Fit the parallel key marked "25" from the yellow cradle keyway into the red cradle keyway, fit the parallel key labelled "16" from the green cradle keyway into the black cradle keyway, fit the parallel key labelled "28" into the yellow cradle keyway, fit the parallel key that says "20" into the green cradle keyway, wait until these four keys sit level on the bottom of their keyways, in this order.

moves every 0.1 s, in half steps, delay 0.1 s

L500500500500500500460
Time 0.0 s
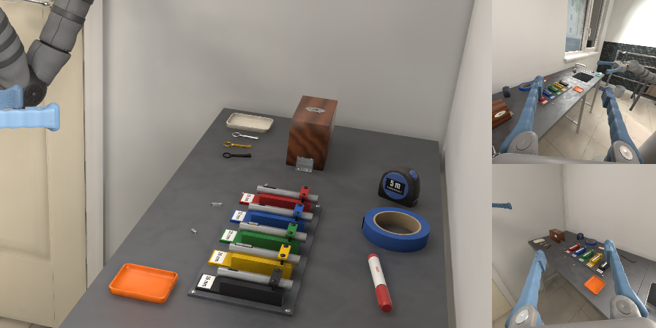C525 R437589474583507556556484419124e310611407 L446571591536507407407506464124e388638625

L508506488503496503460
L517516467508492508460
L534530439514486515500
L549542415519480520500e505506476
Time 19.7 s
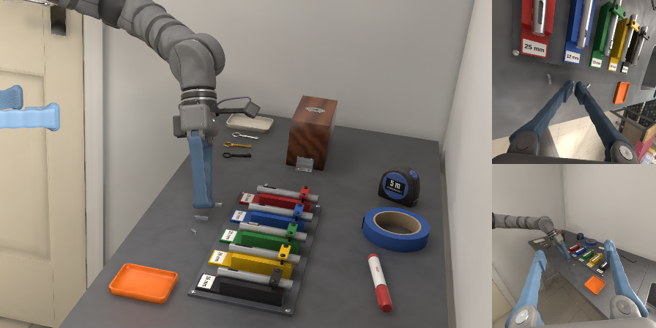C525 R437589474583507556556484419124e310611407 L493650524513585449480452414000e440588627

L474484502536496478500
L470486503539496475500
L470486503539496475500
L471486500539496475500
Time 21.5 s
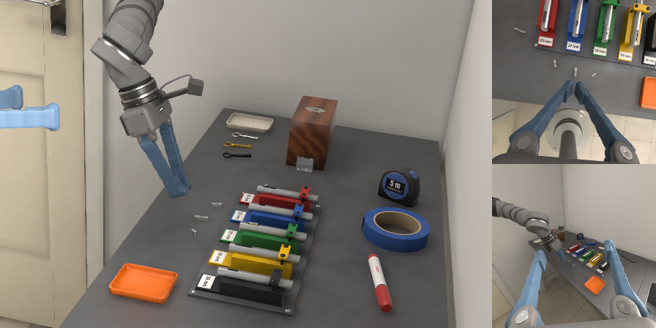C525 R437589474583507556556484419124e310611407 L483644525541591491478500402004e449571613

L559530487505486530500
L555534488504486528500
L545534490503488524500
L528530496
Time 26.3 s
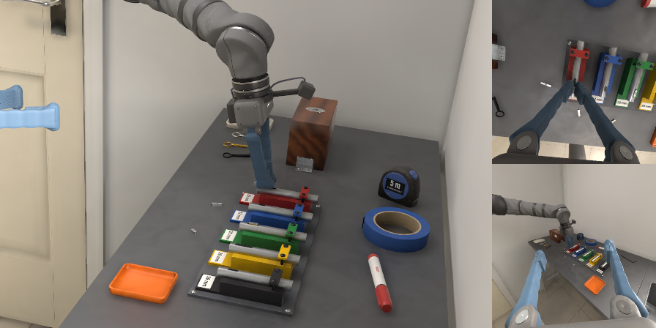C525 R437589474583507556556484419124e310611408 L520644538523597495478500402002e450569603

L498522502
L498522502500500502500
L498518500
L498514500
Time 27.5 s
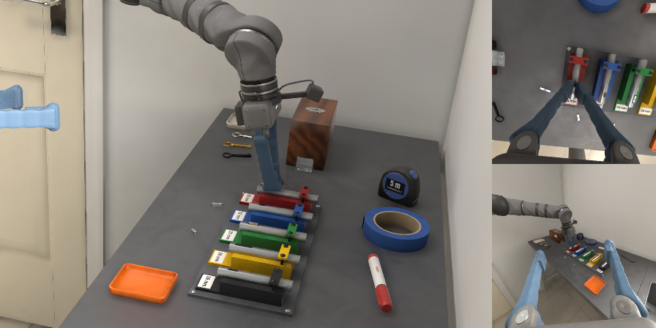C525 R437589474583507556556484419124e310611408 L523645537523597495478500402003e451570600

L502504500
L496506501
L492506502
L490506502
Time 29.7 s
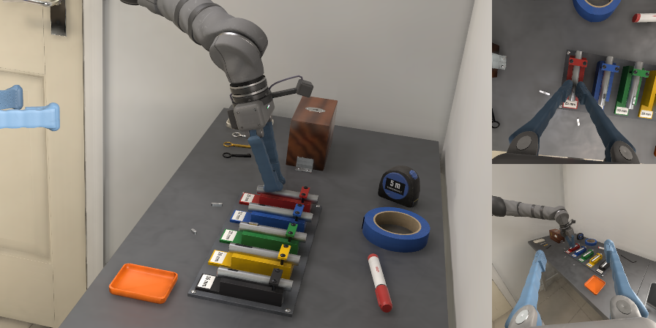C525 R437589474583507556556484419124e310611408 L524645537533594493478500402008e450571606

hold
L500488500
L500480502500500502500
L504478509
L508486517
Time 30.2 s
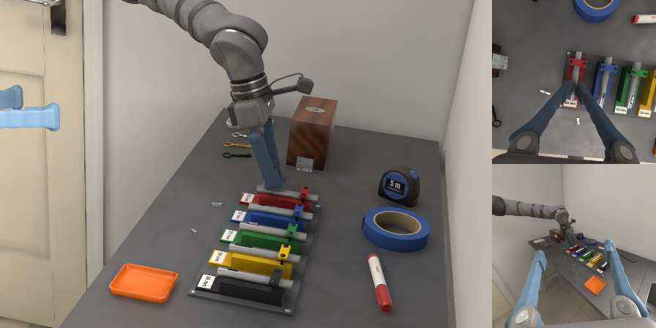C525 R437589474583507556556484419124e310611408 L524643537532594493478500402008e450570606

L508498517
L507508511
L503514505
L500516502
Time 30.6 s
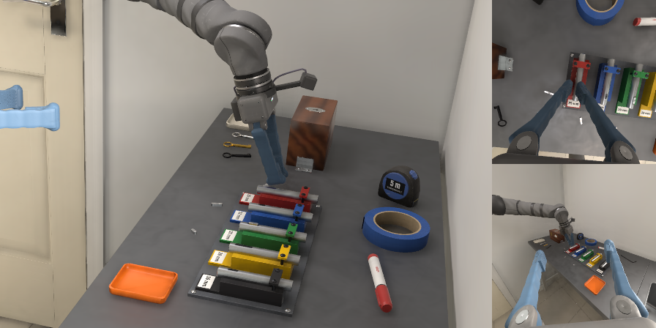C525 R437589474583507556556484419124e310611408 L525642539532595493478500402008e450569607

L500512500
L500508500
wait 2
L500496498500500500492
L497482495500500498500
L489472478498500492500
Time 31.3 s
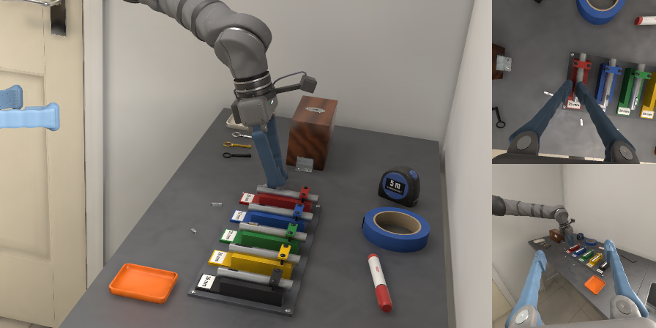C525 R437589474583507556556484419124e310611408 L525643539532595493478500402008e450570607

L481464459497500488500
L468468431497500488500
L459474409497500488500
L452480394498500490500
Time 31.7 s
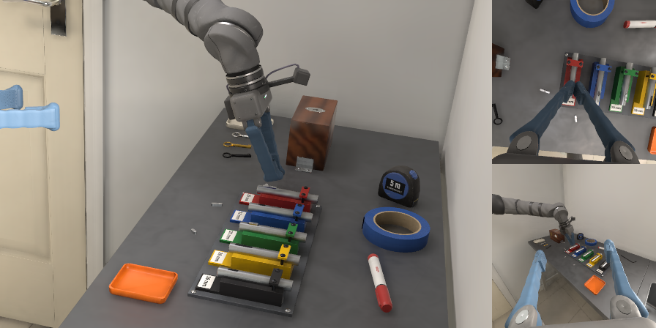C525 R437589474583507556556484419124e310611407 L523639535536593492478500402000e450568607

L449484388
L449488390499500496500
L450492396499500496510
L458494411500500498507
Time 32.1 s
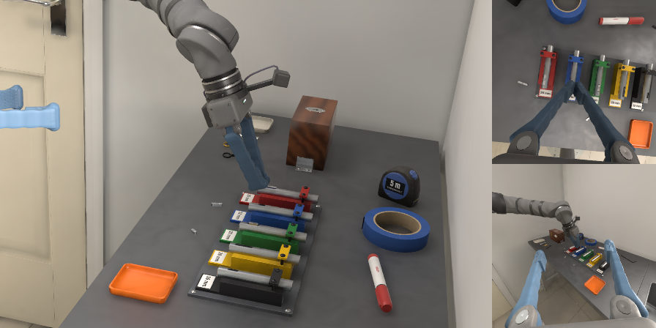C525 R437589474583507556556484419124e310611408 L515636518540591491478500402000e451567598

L466498428
L479498453
L488500474
hold
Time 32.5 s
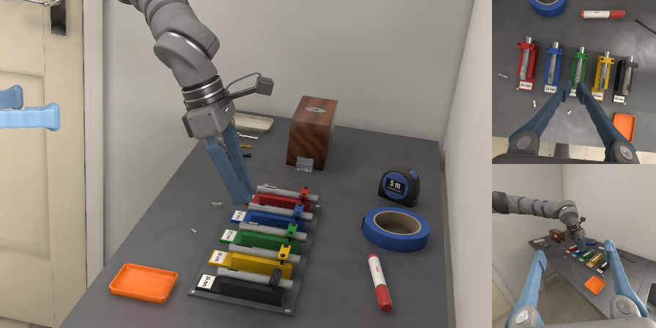C525 R437589474583507556556484419124e310611408 L509636506541591491478500402010e451567589

hold
hold
hold
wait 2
L510506498502500508500
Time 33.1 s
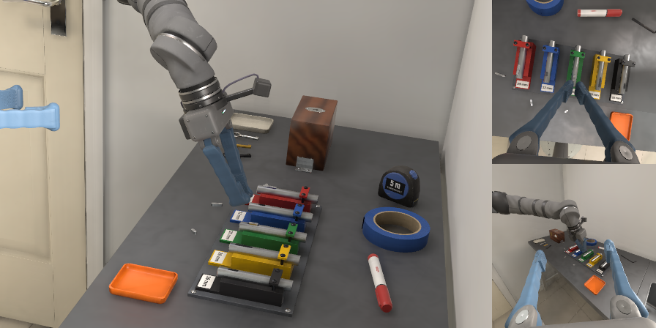C525 R437589474583507556556484419124e310611408 L508635504541591491478500402004e451567588

L522514497503500516500
L535524492506500525500
L541530491507500529500
L535534492506500527500
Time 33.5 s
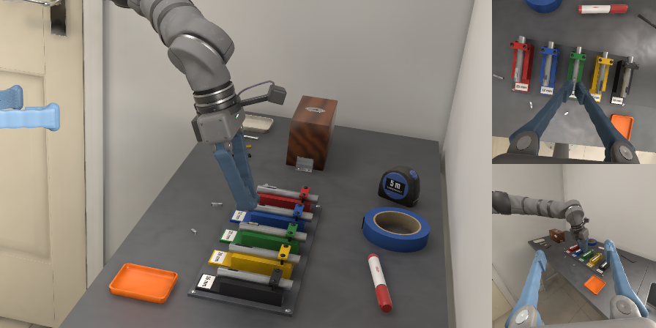C525 R437589474583507556556484419124e310611408 L512638504533594493478500402004e450567583

L525536494504500520500
L514530497503500512500
L508524498
L502520500
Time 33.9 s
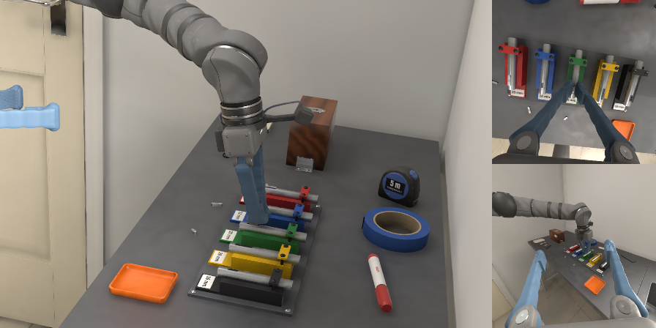C525 R437589474583507556556484419124e310611408 L516643503522597495478500402004e447569569

L500518502
L500518502
L500518502
L498522502
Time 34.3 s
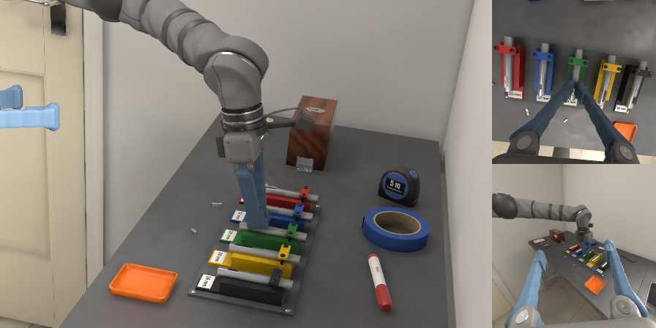C525 R437589474583507556556484419124e310611408 L516645503522597495478500402003e447570568

L498528502
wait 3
L498528502500500500497
hold
hold
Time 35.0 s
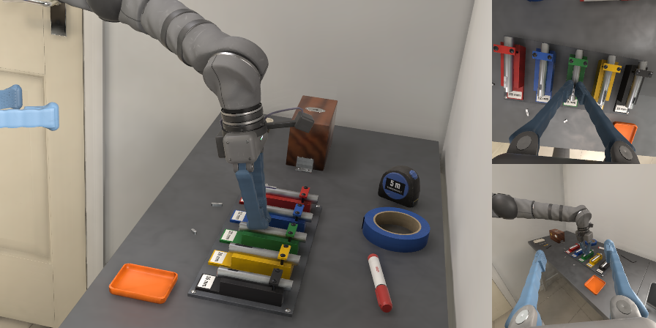C525 R437589474583507556556484419124e310611408 L516645503522597495478500403004e447570568

hold
hold
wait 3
L498514502
L500502500
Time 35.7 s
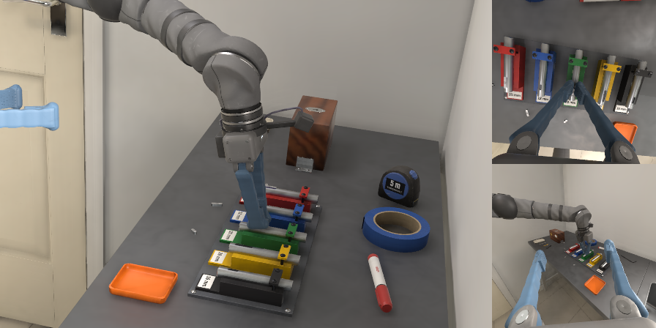C525 R437589474583507556556484419124e310611408 L516645503523597495478500403003e447570568

L500498500
L500494500
L500490500
L498486500
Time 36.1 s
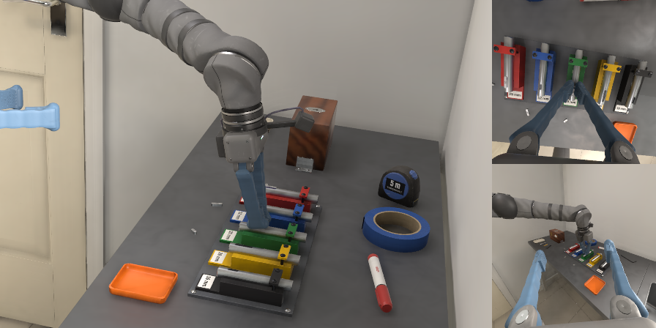C525 R437589474583507556556484419124e310611408 L516645503522597495478500403002e447570568

L486488503
L475494506
L475502506
L482506504
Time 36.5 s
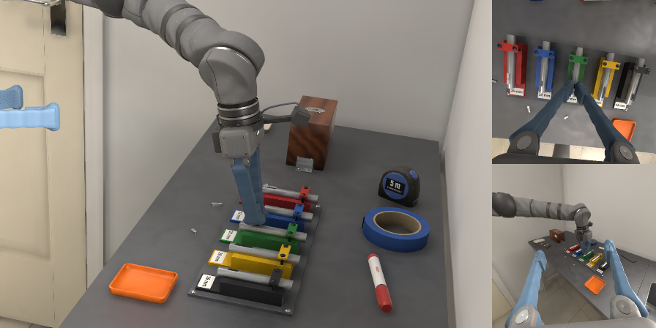C525 R437589474583507556556484419124e310611408 L514643503522597495478500402002e448569571

L492510502
L496514501500500502500
L498516500
L498516500
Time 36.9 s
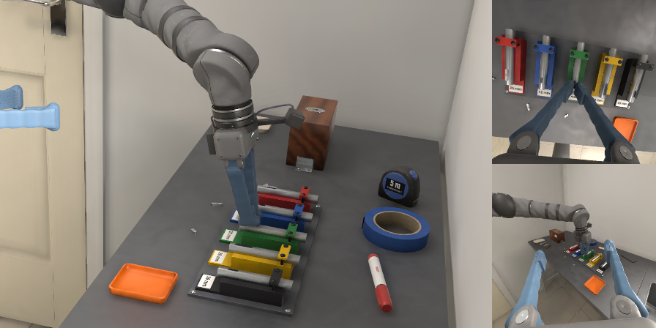C525 R437589474583507556556484419124e310611407 L512644504522597495478500402003e448570573

L498520502
L498522502
hold
hold
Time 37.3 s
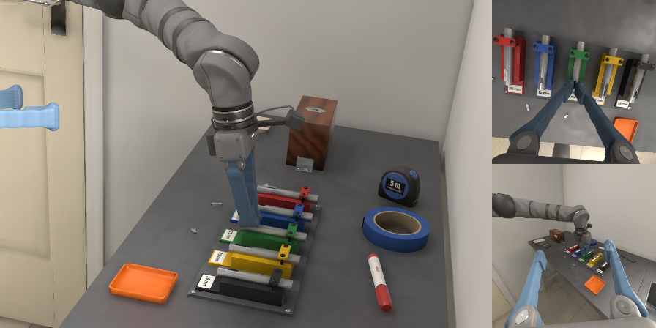C525 R437589474583507556556484419124e310611408 L512645504522597495478500402003e448570573

L498510500
L500502500
L500492500
L500484498
L499472494499500496500
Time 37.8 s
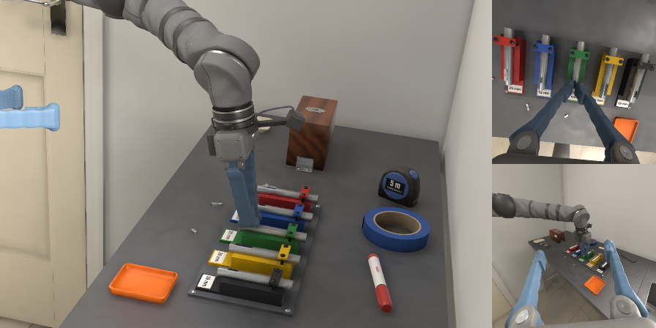C525 R437589474583507556556484419124e310611408 L512645504522598495478500402003e448570573

L496466482498500490500
L489466459496500480500
L483470434494500473500
L477480405494500473500
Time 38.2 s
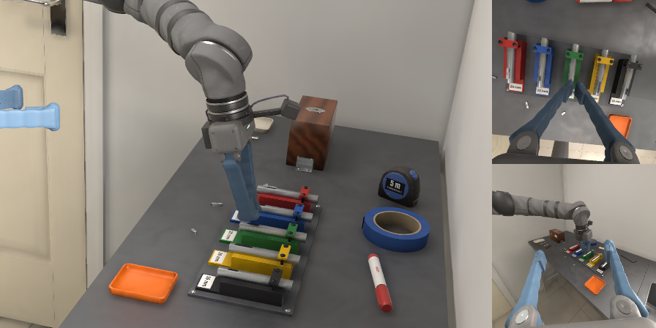C525 R437589474583507556556484419124e310611407 L511640500527596494478500402003e449568574

L472490383495500479500
L470504374497500488500
L471516377500500498500
L475522395501500506500
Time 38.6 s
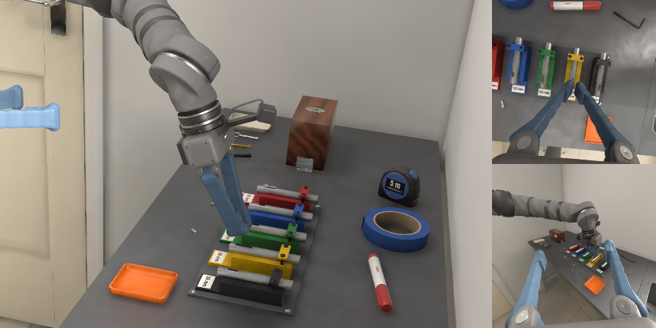C525 R437589474583507556556484419124e310611408 L507639483537592492478500402003e446567565

L479524415502500510500
L485518444
L492510471501500506500
hold
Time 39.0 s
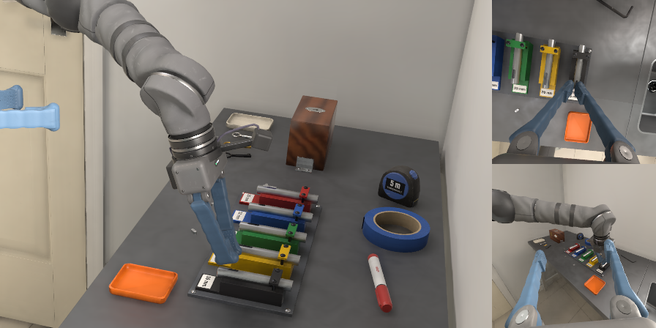C525 R437589474583507556556484419124e310611408 L504642471533594493478500402003e435569544

hold
hold
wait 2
L500506498500500498500
L500512498
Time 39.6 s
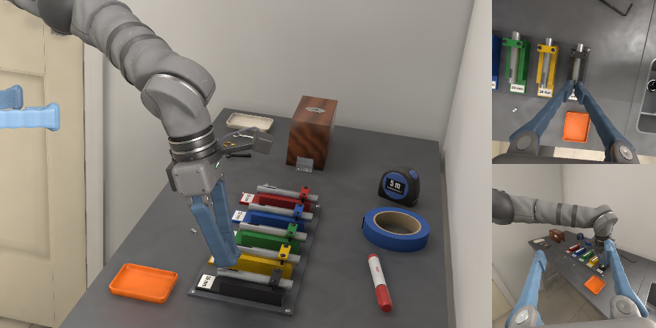C525 R437589474583507556556484419124e310611408 L504642470532594493478500402003e432569540

L498516500
L500518500
L500516502
L500516502
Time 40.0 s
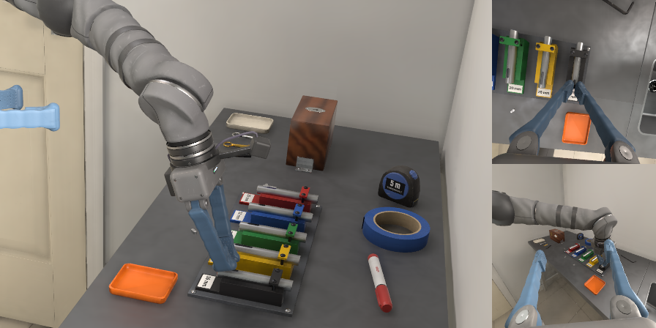C525 R437589474583507556556484419124e310611408 L504644470533594493478500402003e432571540

L498516502
L498518502
hold
hold
